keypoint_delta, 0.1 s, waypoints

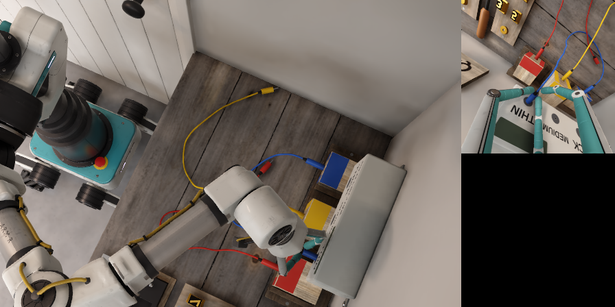R 141 1269 60, 29 95 -11, 33 1 94, 15, tips 0 -16 199, 11 7 198, -10 7 198. Base. Camera 1508, 0 98 20, 100 0 0

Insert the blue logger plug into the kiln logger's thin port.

R496500500494501487504501516t500493501i508504501m492504502 B500500500
